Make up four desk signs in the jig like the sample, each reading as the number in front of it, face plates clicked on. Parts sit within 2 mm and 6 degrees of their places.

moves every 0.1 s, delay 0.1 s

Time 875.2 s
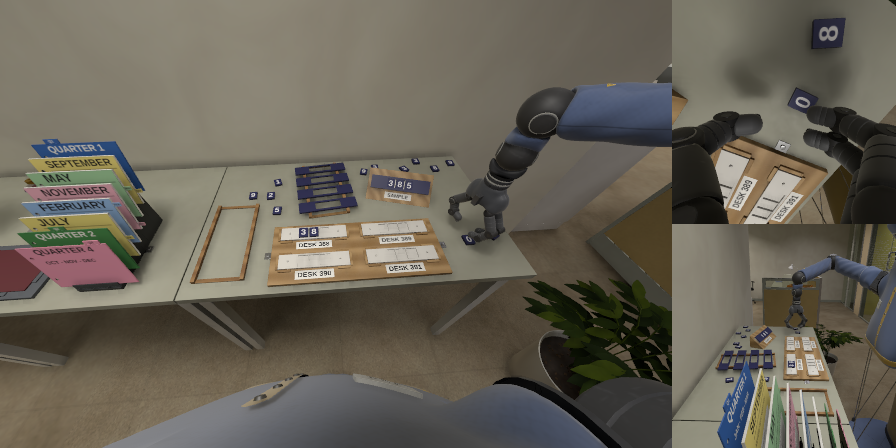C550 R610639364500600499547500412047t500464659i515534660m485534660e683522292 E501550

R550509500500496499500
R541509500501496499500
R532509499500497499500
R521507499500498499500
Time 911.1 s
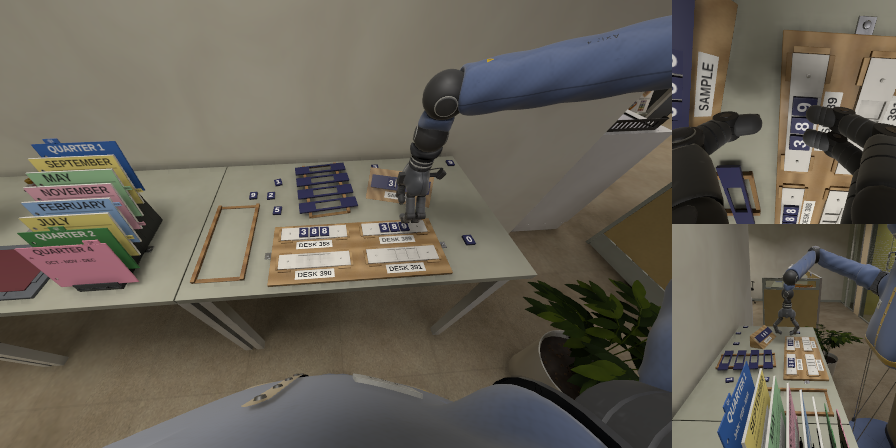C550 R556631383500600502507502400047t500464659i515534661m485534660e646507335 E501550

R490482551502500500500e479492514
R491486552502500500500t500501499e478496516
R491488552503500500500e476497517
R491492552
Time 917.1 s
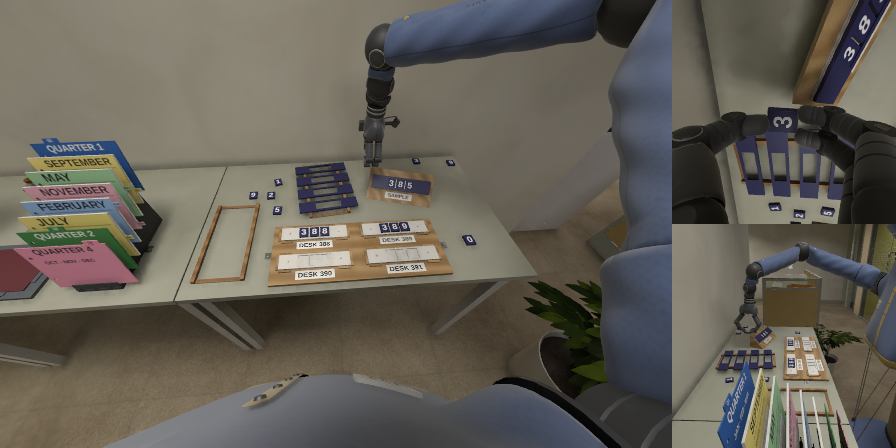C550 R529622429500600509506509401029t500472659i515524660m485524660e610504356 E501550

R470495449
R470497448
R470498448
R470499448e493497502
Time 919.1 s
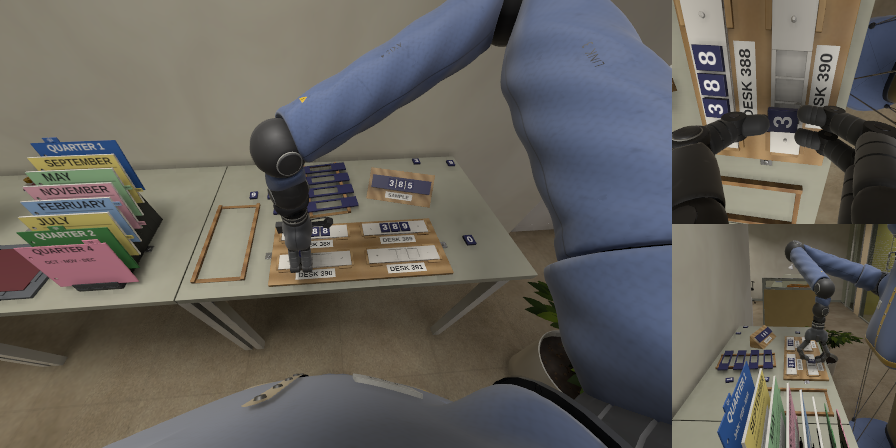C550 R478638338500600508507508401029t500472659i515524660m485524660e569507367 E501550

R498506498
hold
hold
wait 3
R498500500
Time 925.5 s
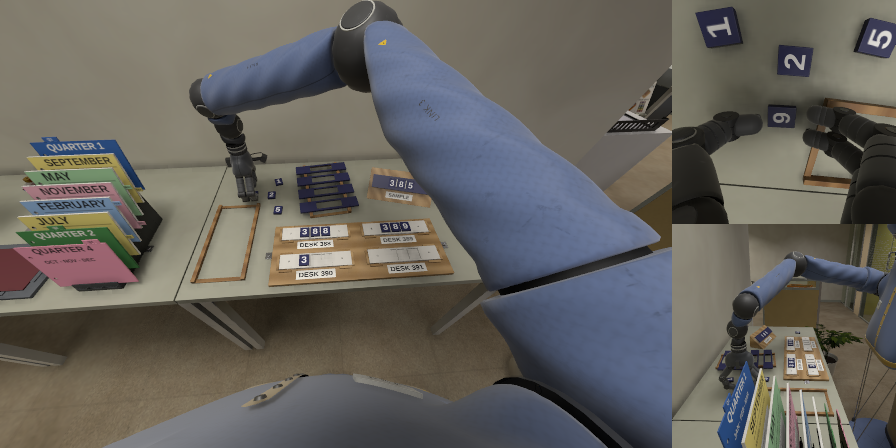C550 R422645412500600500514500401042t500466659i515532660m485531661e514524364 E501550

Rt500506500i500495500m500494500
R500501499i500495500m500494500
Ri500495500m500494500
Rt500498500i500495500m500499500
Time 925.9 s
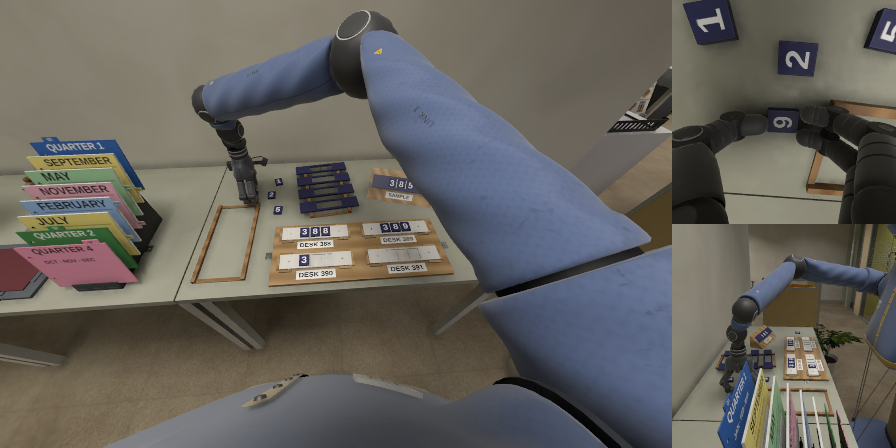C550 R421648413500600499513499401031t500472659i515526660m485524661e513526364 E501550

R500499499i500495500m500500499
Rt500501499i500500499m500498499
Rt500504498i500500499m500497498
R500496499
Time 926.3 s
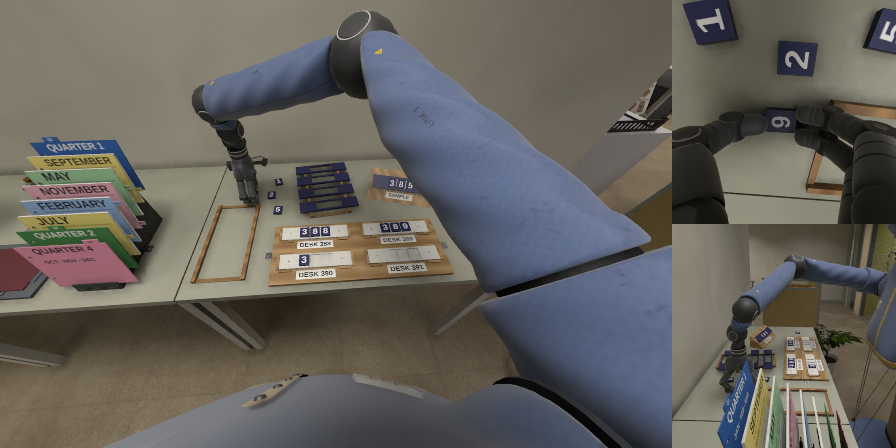C550 R421648413500600499513499401030t500470659i515523660m485523660e513526364 E501550

R500491498t500504499i500498500m500497499
R504485494500501500500t500504499m500496499
R512480486t500505499i500497499m500495499
R521478477500501500500i500496498
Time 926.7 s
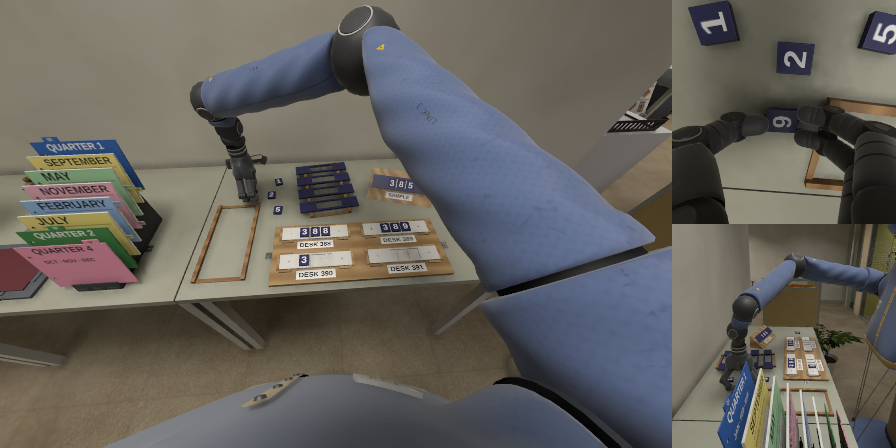C550 R422644411500600500512500401029t500471659i515523660m485523660e517522364 E501550

R528478469t500506498m500494498
R532481463e541481506
R533485461499501500500e542484505
R535488459
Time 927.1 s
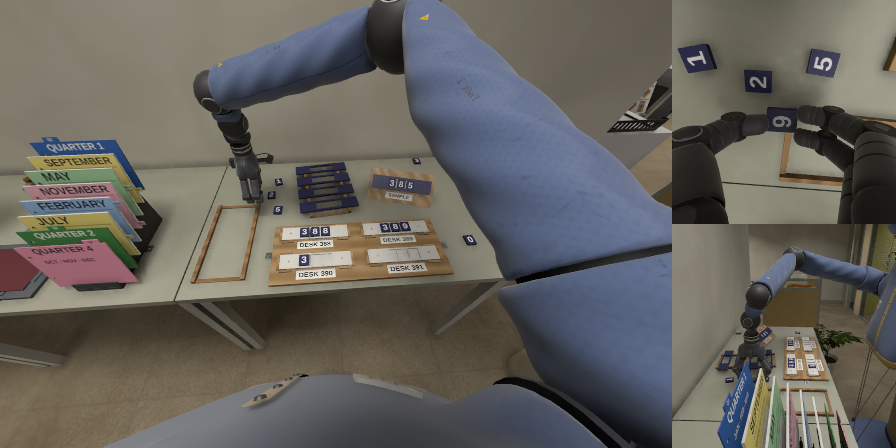C550 R432637400500600500512500401029t500471659i515523660m485523660e530515367 E501550

R535491459499501499500
R535493459499501499500
R534495458
R535497458e536496501
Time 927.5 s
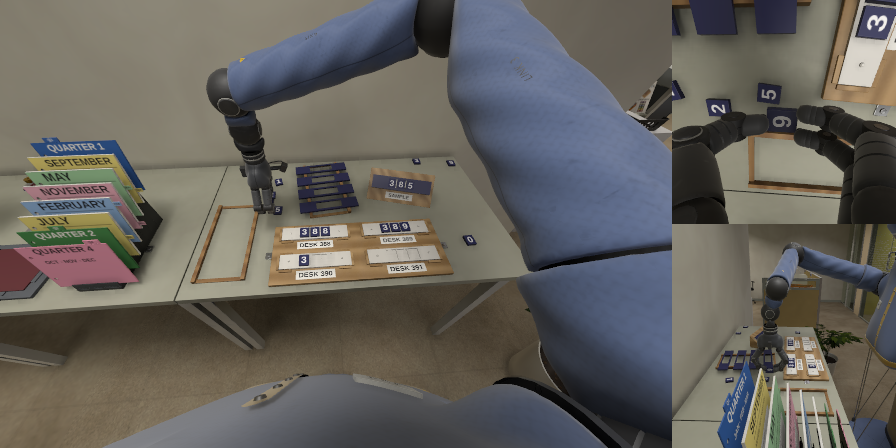C550 R446633384500600501510501401029t500471659i515523660m485523660e547510368 E501550

R535498458498501499500e534496500
R535500458e533497499
R535502458499501499500
R535503459
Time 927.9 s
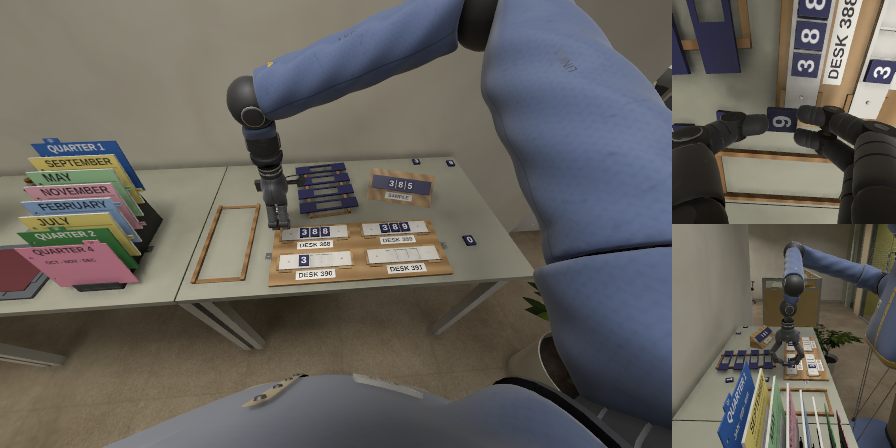C550 R461633367500600500509500400029t500471659i515523660m485523660e562508368 E501550

R534504459499501499500
R533507460
R531509462
R526510468499501500500e519506499
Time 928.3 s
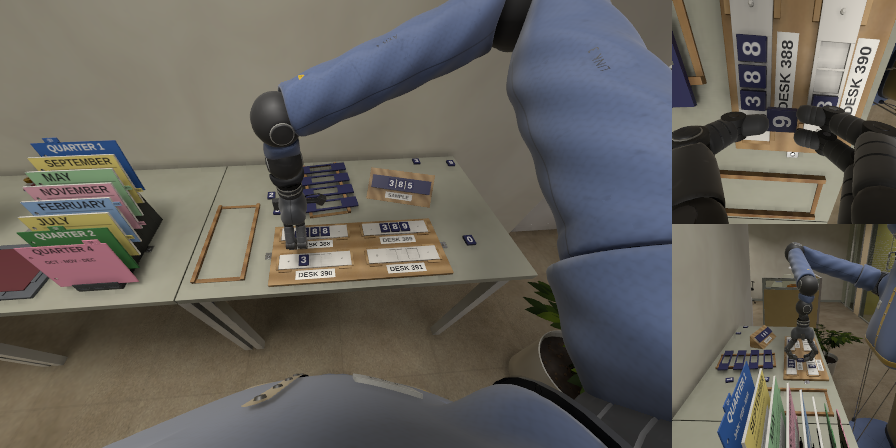C550 R477635348500600501508501400029t500471659i515523660m485523660e576510367 E501550

R521510474e516508500
R514509481e511509501
R509507487499500499500e506508501
R504504494e504504501
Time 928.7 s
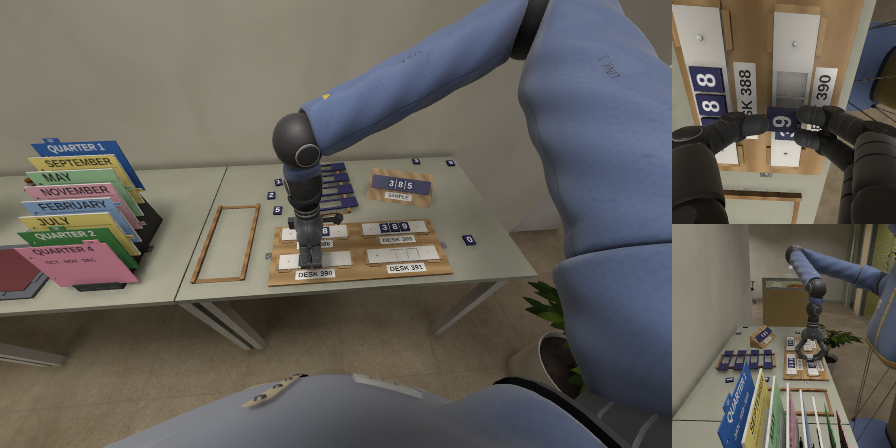C550 R485640339500600500507500400029t500471659i515523660m485523660e580512367 E501550

R501501497e502501500
Re502501500
hold
hold
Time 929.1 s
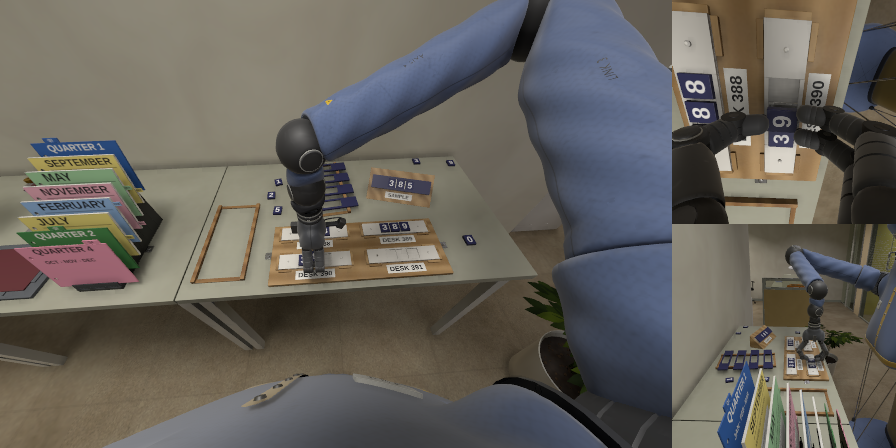C550 R486640338500600500507500400029t500471659i515523660m485523660e580512367 E501550

hold
hold
R498500499
hold
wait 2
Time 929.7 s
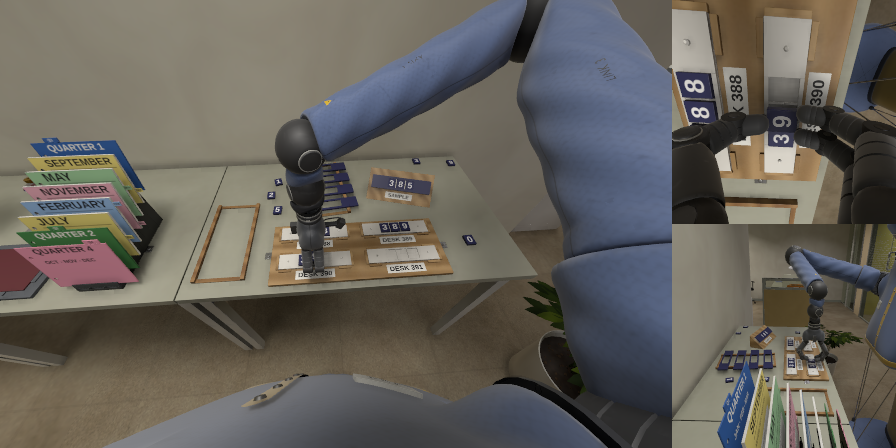C550 R486640338500600500507500400029t500471659i515523660m485523660e580512367 E501550

R498503499
R498508499500499500500
R498508499
R499505499
R499503499
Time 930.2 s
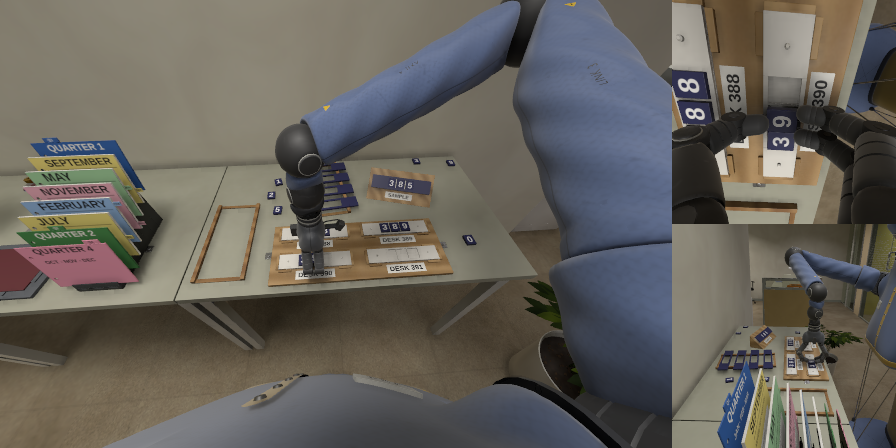C550 R485643338500600499508499400029t500471659i515523660m485523660e579515368 E501550

hold
R499501499
hold
Ri500497500m500494498
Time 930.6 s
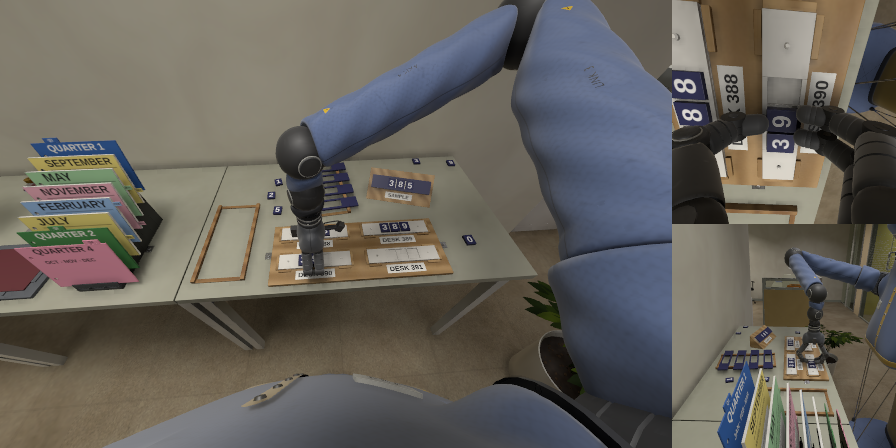C550 R485644338500600499508499400029t500471660i515522659m485522660e579515369 E501550

hold
Rt500505498i500498500m500496499
R499499499t500502499i500499499m500498499
Rt500499500i500501499m500501500
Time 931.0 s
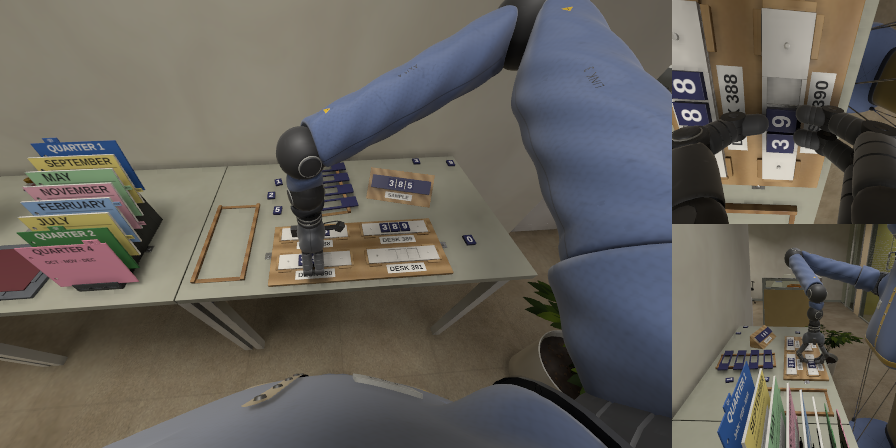C550 R485644338500600499508499400029t500471660i515522660m485522660e579515369 E501550

R499498500t500498500i500503499m500502500
R499496500t500496500i500504500m500504500
R500491499t500494499i500507500m500508500
R503488499t500494499i500509500m500510500
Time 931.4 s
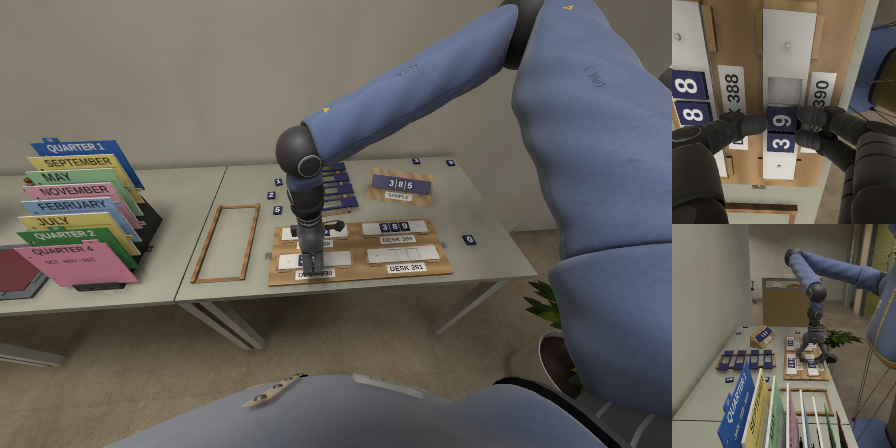C550 R485643338500600499508499400034t500468660i515525659m485525660e579514368 E501550

R514487501t500497499i500507500
R527488503i500505501
R540488506e547490486
R548490508e556491482
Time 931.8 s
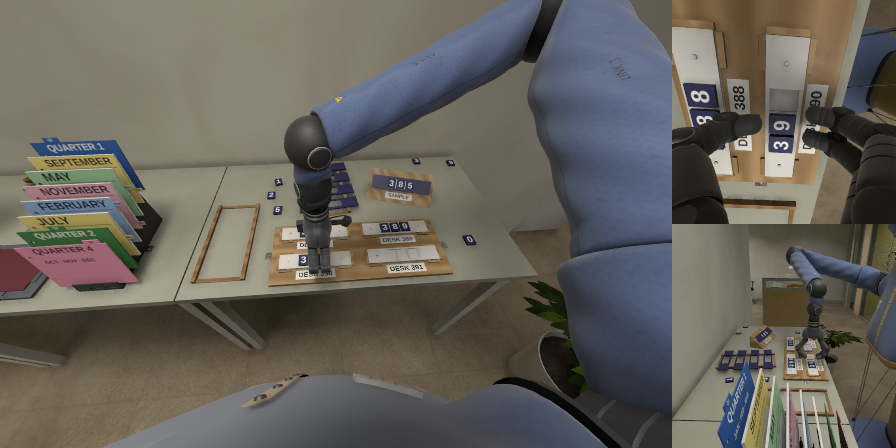C550 R494638339500600500508500400047t500464658i515533660m485534660e592510364 E501550

R552492508e561496479
R552494507e561500477
R553494508e561500474
R553496508e561501471
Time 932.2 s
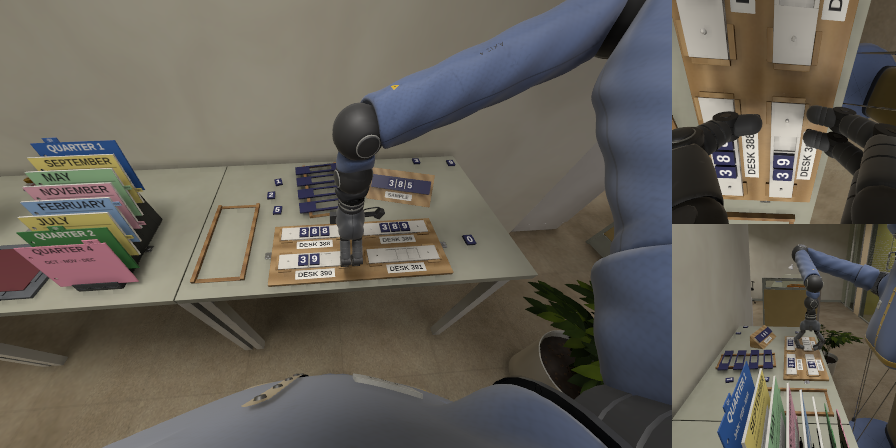C550 R515635343499600499508500400047t500464658i515534660m485534660e617509355 E501550

R552497508e558504469
R553498508500501499500e556506466
R553498508e555507464
R553499508e554507461
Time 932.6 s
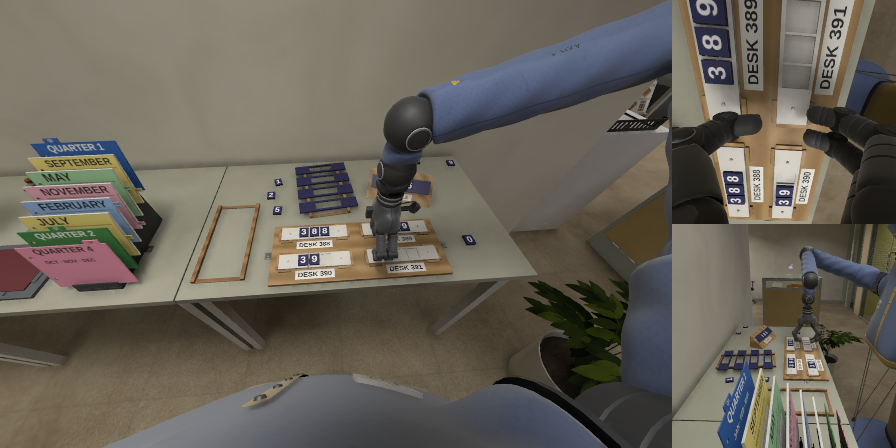C550 R535635346499600499508499400047t500464658i515534660m485534660e635510345 E501550

R553500508
R553500508501500499500
R553501508
R552502508e539511458
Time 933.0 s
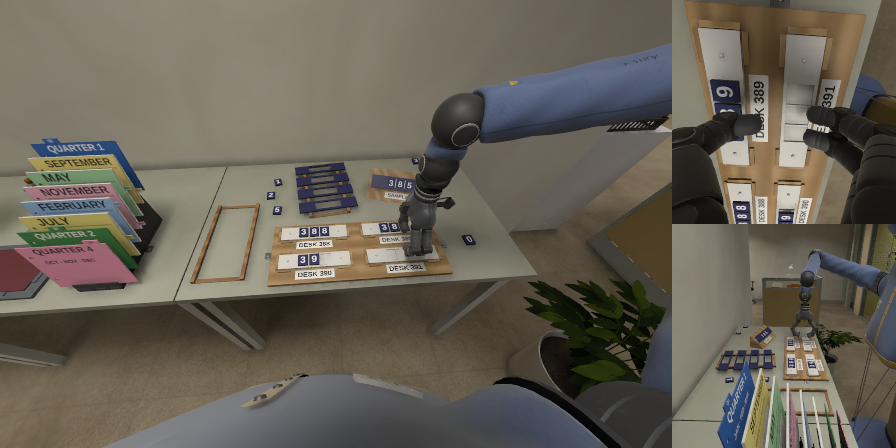C550 R560635350499600499507499400047t500464658i515534660m485534660e661515323 E501550

R553503508
R553503508
R553505508
R552507508e527517461
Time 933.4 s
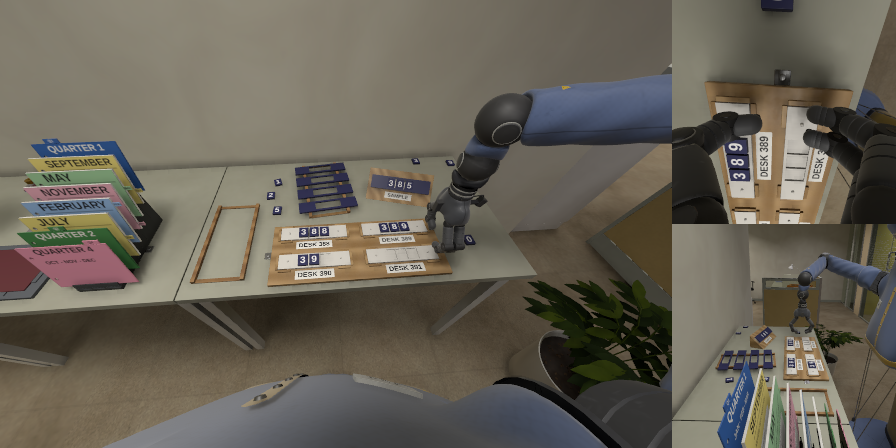C550 R579637353499600499507499400047t500464658i515534660m485534660e672520310 E501550

R549508508e522514465
R544509507e519515469
R536509505e514512475
R528509504e510511482
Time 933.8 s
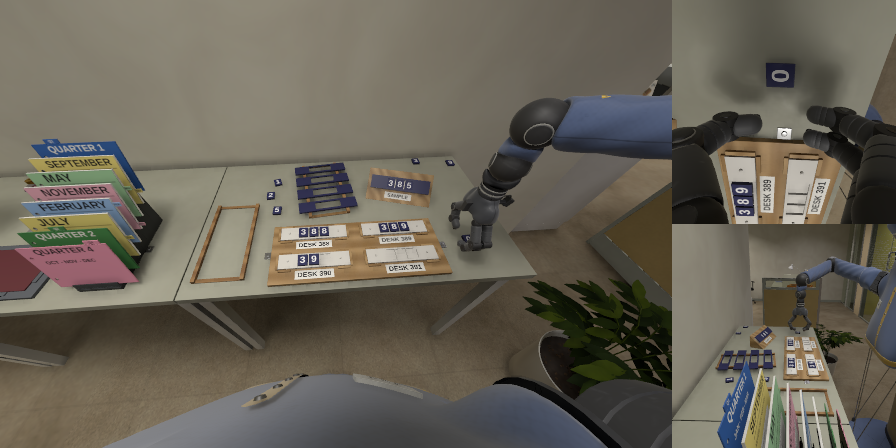C550 R602641357499600499507499400047t500464658i515534660m485534660e684527292 E501550

R518507503
R511505501
R505502500
hold
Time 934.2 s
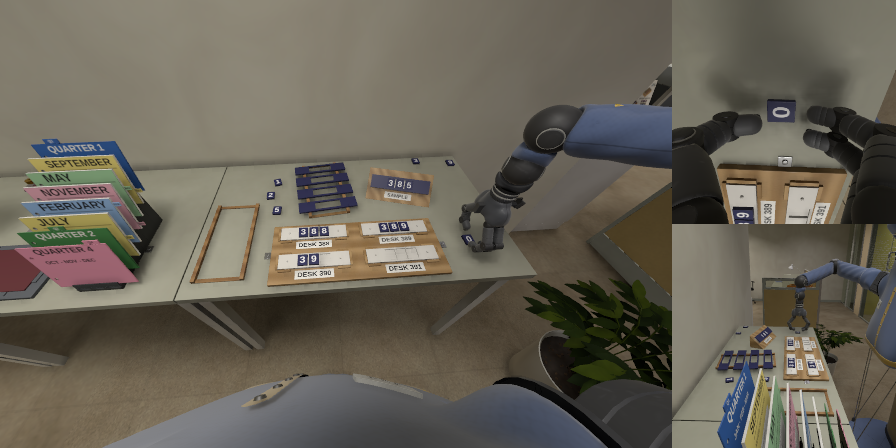C550 R609644358499600499507499400047t500464658i515534660m485534660e686529289 E501550

R498499499500501499500
R498499499
hold
R500500500t500504500i500496500m500496500
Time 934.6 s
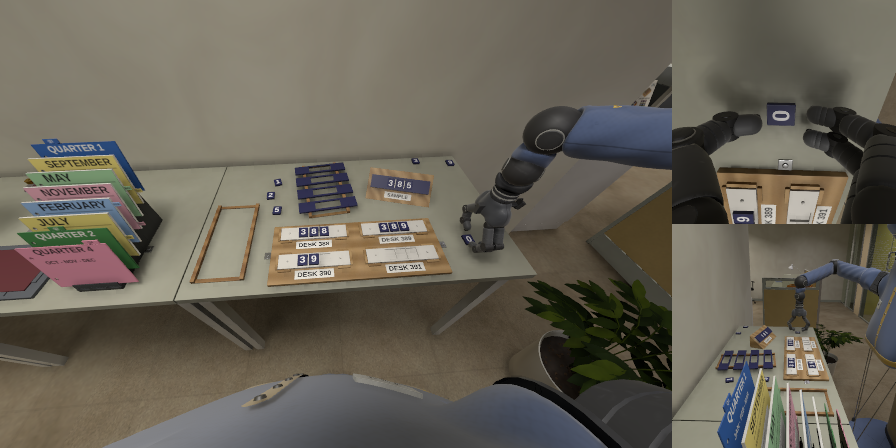C550 R609645358500600499507499400047t500464658i515534660m485534660e685529290 E501550

R500506500500499500500i500495500
R499511501500498500500i500495500m500496500
R499508500t500506500i500495500m500496500
R499502500501499500500i500495500m500496500
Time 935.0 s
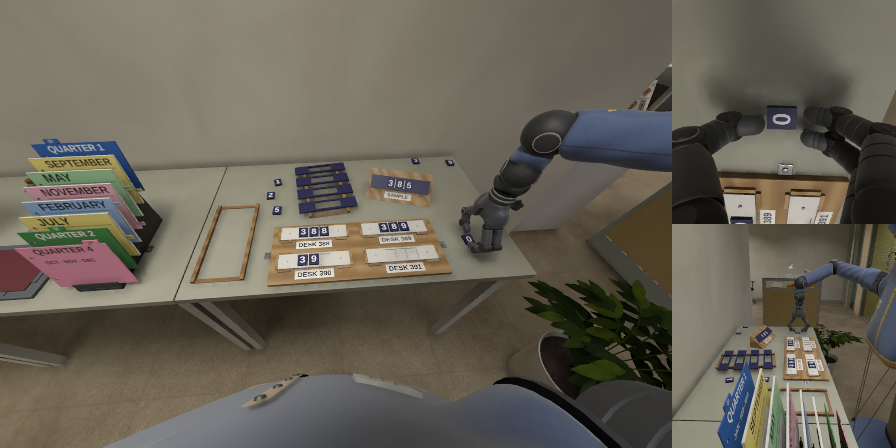C550 R610648359500600499508499400039t500468658i515529660m485530660e685530291 E501550

Ri500495500m500496500
Rt500503500i500495500m500496501
Ri500495500m500496501
Rt500498500i500500499m500495501
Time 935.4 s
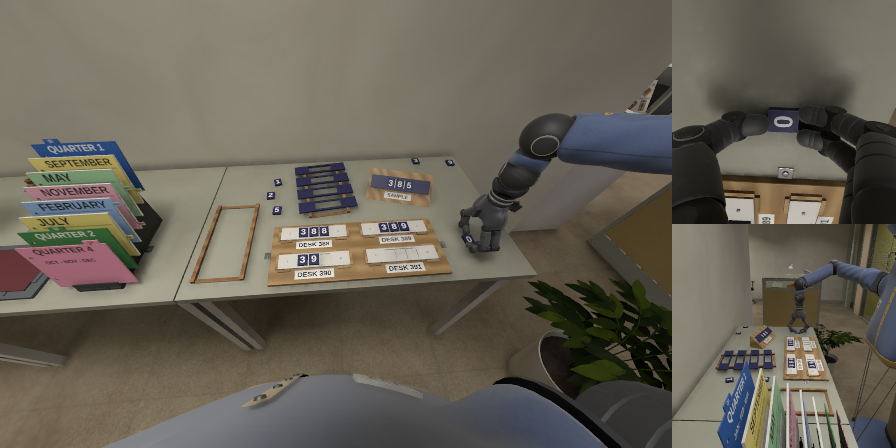C550 R610648359500600500509500400030t500472659i515525661m485525660e685531290 E501550

Rt500500499i500499499m500499499
R499499499t500503498i500498499m500499499
R498494499
R495487499t500504499i500497500m500498500
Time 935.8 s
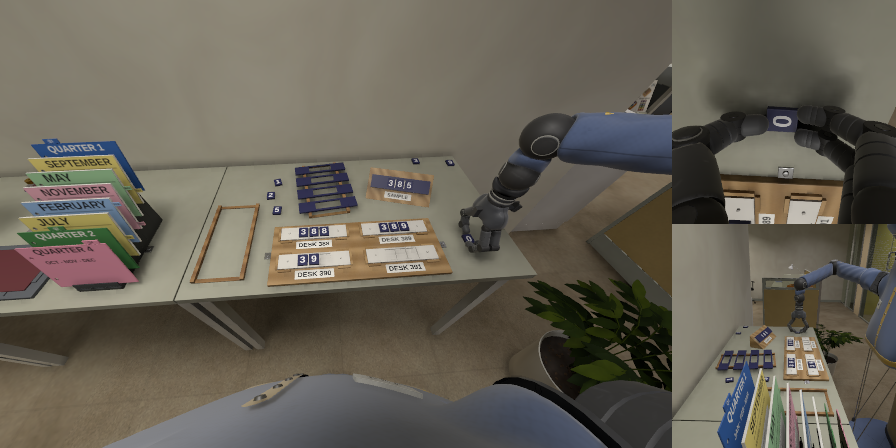C550 R610648359500600500509500400029t500472658i515524660m485524660e685530290 E501550

R485481497t500505499i500496499m500497499
R472479495i500495498e492487513
R459480492t500506498i500494498m500496498e486483523
R450481491e481483531
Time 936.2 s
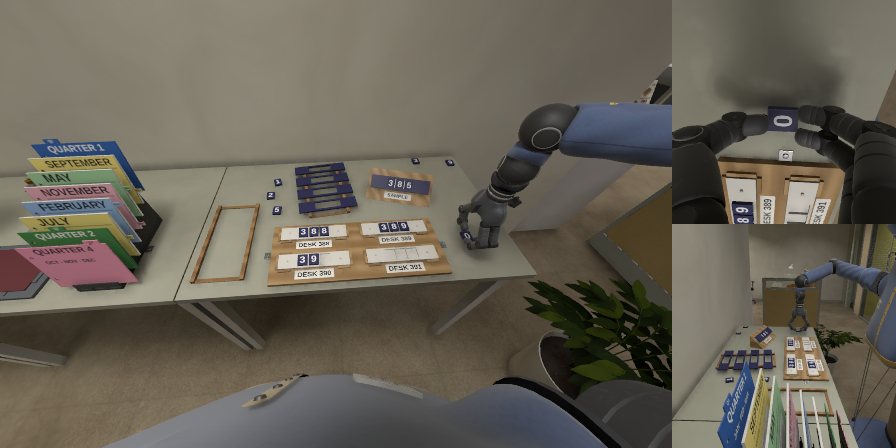C550 R604642358500600500509500400029t500472659i515524660m485524660e683527293 E501550

R446484490e477484535
R445487490e474484537
R445490490499501501500e471486538
R444492490e469487539
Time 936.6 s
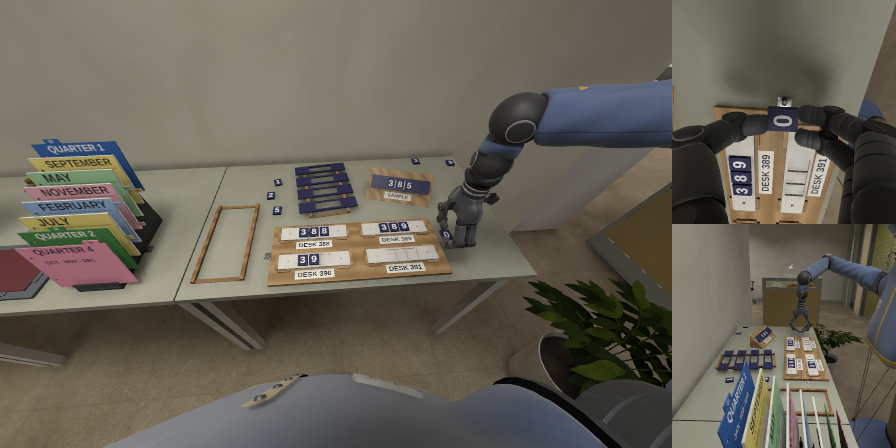C550 R580636354501600500509500400029t500472659i515524661m485524660e670517312 E501550

R444493489e466488539
R442495489e462489541
R443496489e459493540
R443497490e455494540
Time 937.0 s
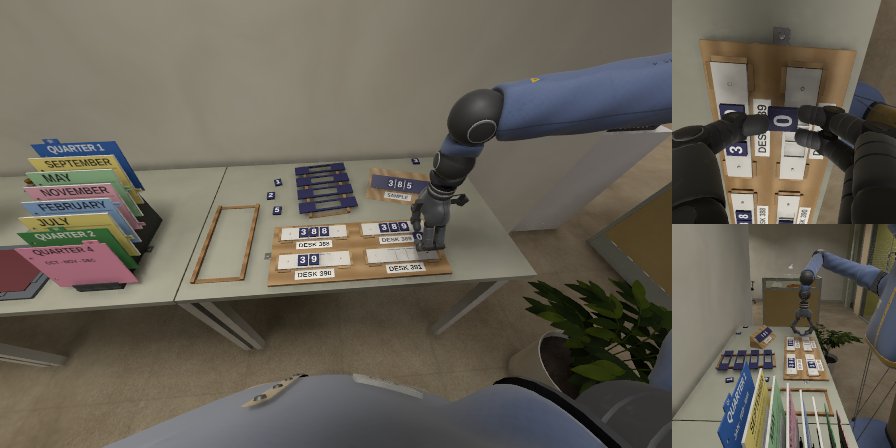C550 R560634350501600500508500400029t500472659i515524661m485524660e657513326 E501550

R443498490e454494538
R443499489e452495536
R444500489e450498534
R445502489e449500532
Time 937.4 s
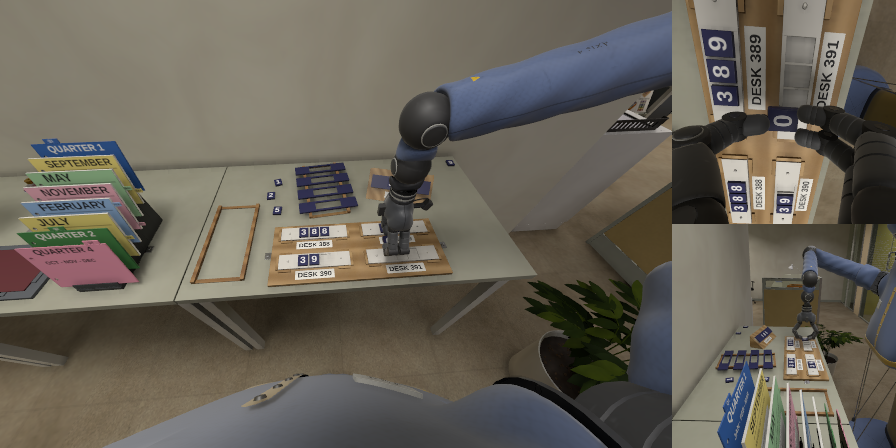C550 R534633346501600500508500400029t500472659i515524661m485524660e630508347 E501550

R444503490e446501530
R444505490e445504528
R447507491e448507525
R451508491500501501500e452509521
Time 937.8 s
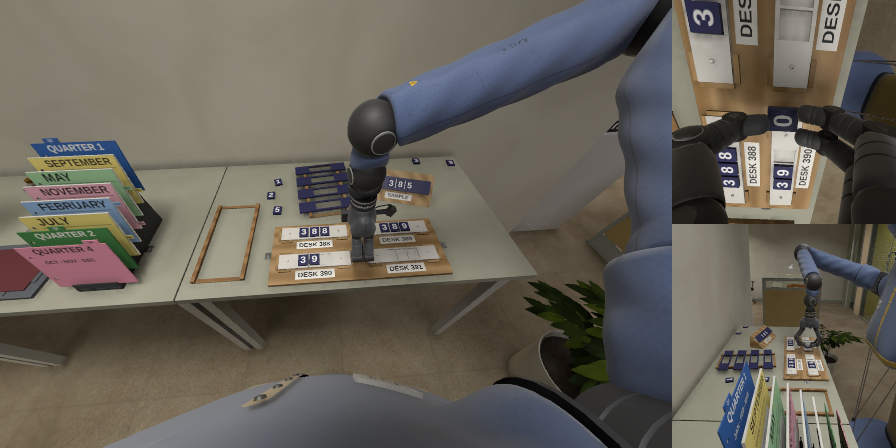C550 R511635342501600500508500400029t500472659i515524661m485524660e605508360 E501550

R460509492
R469509493
R479507495
R487505497
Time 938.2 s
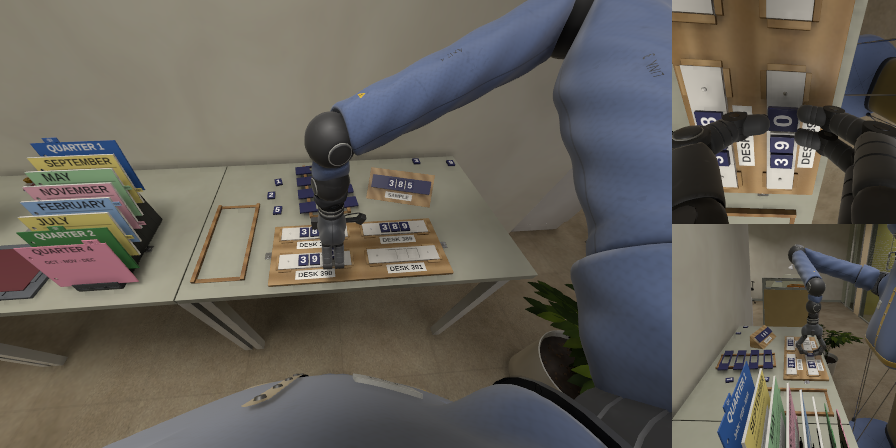C550 R496639339501600499507499400029t500472659i515524661m485524660e590511365 E501550

R493502498
hold
hold
hold
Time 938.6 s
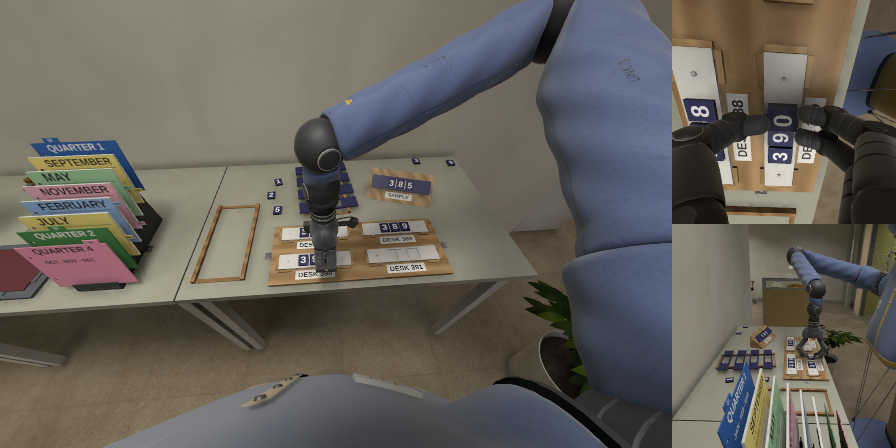C550 R494640338500600500507500400029t500472659i515524661m485524660e588512366 E501550

R500503500
R500507500
R499507500
R499505500
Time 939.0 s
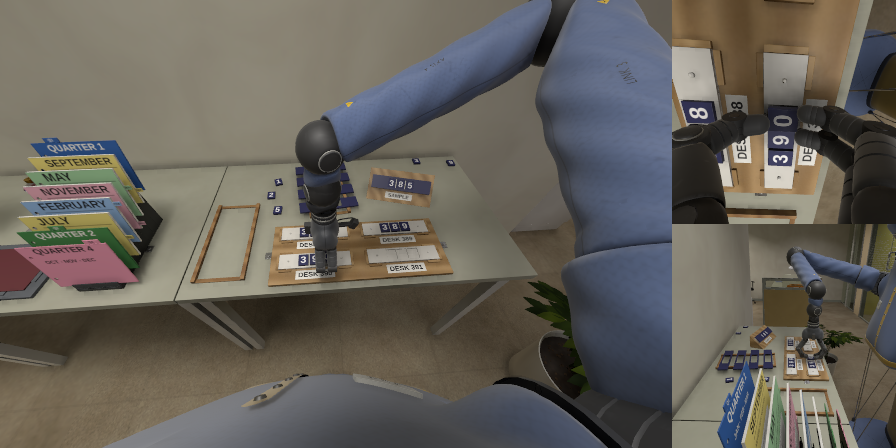C550 R494643339500600499507499400029t500472659i515524661m485524660e589514366 E501550

R499503499i500493497m500496499
R499502499
hold
hold
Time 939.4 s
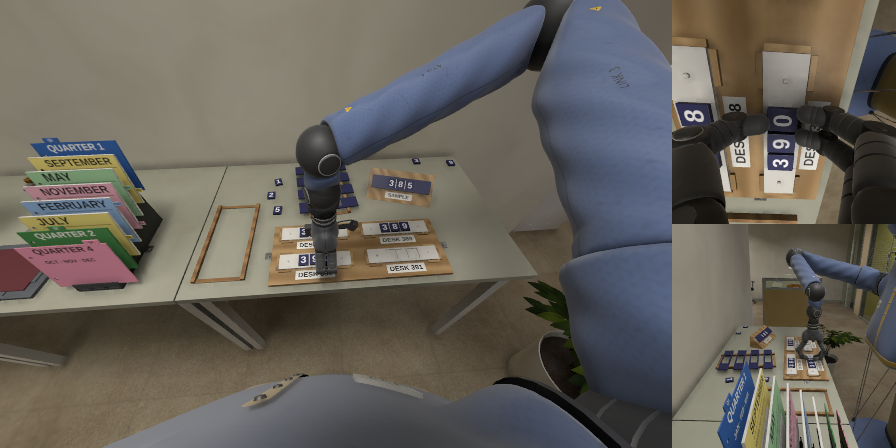C550 R494644339500600500507500400029t500472660i515523660m485523660e589515367 E501550

R499499499t500503499i500497499m500498500
Rt500500499i500500501m500500501
R499498499t500498500i500502500m500502500
R499496499t500497500i500503500m500503500
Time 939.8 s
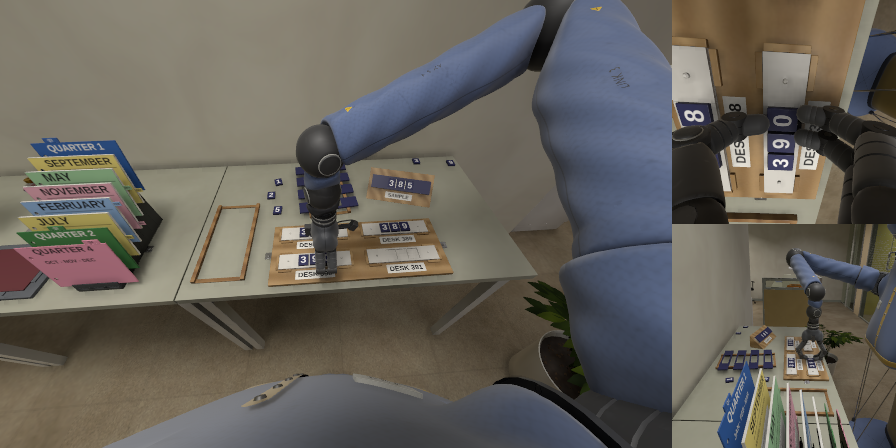C550 R494644339500600499507499400029t500472659i515524661m485524660e589515367 E501550

R500491499500501500500t500494500i500507500m500507500
R501485501500503500500t500493500i500510500m500509500e506488495
R506478508500506500500
R513474517500507499500t500498499
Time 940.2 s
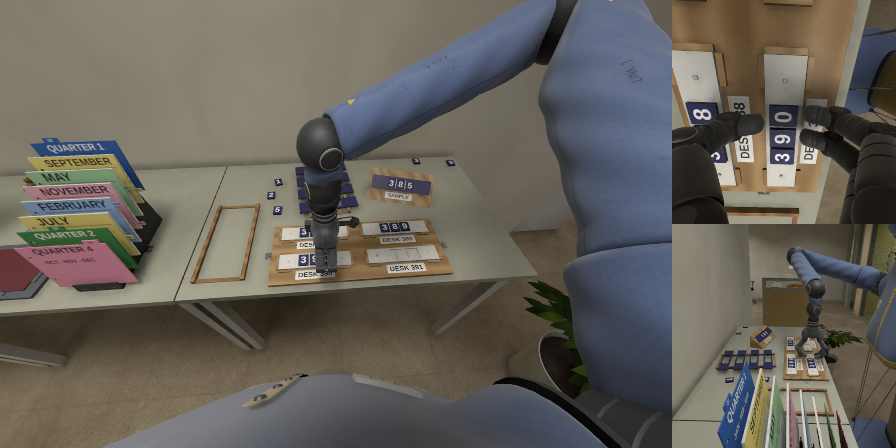C550 R495638340500600500502500400045t500465659i515533661m485532660e591511365 E501550

R522475528500508500500
R529479537500508500500
R534483543500508500500e544492481
R535486544500508499500
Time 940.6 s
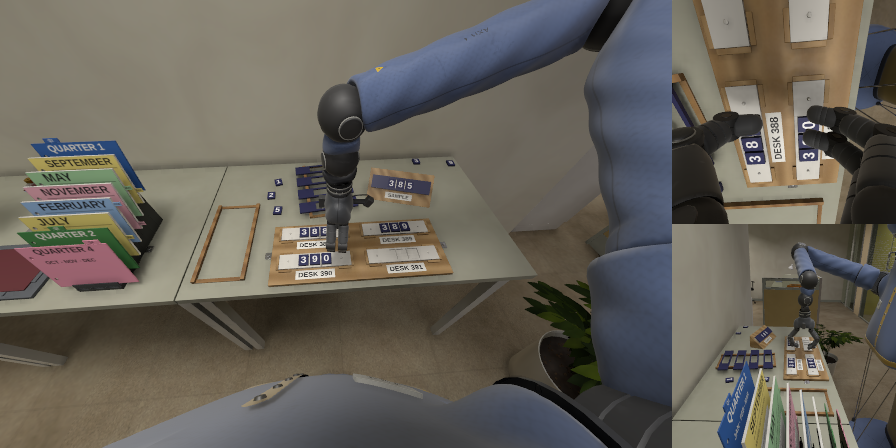C550 R506630354499600499491499400047t500464658i515534661m485534660e607506358 E501550

R534488545501508499500
R533491544501508499500
R534493544501508499500
R535493545501508499500e525501487
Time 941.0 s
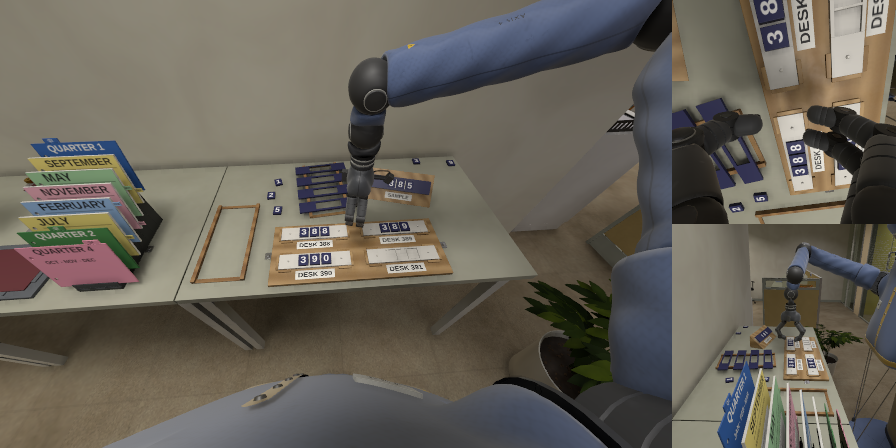C550 R521626374500600499479499402047t500464658i515535661m485534660e621506352 E501550

R535494544501508500500e521501488
R535494545501508500500e518502490
R534496544501508499500e515501492
R534497544501508499500e506489492
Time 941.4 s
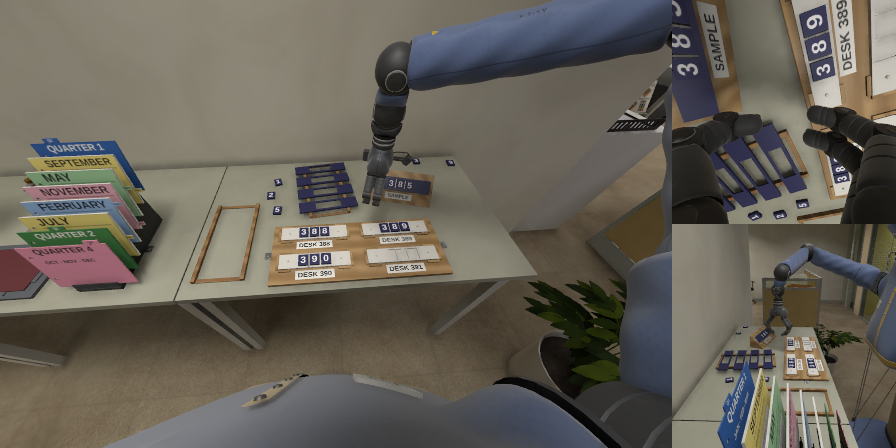C550 R536624392499600499468499405047t500464658i515535661m485534660e628506347 E501550

R534498545501508499500e502489494
R535497545501508499500e503497497
R535499544501508500500e504506500
R536500545501508500500e502507502
